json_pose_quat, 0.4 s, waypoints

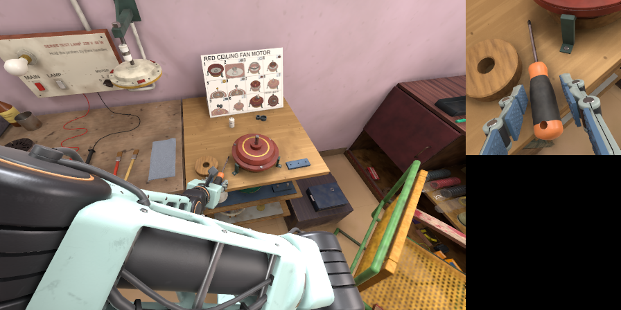R 370 179 33, 67 -23 -71, -32 -95 0, 47. Base. Camera -4 132 668, 62 -2 -78, -4 -100 0
{"arm": {"position": [0.370, 0.179, 0.033], "rotation": [0.063, 0.912, -0.150, 0.377], "gripper": 0.047}, "base": [0.000, 0.000, 0.000]}

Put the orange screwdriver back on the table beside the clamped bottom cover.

{"arm": {"position": [0.371, 0.179, 0.032], "rotation": [0.063, 0.911, -0.150, 0.378]}}
